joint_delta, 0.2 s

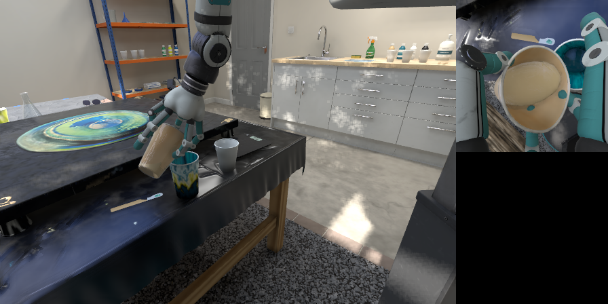R joints 60 58 108 95 24 48, 417 -403 198, 49 -2 -87, -82 31 -47, 80, tips 0 -48 146, 89 -29 145, 28 39 146, -28 39 146, -89 -29 145. Torso joints 890. Camera 271 168 433, -1 -90 -43, -100 2 -3

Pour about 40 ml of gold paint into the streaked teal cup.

R518525473448537553485t500524493i500500500m488481494r512480493l500500500
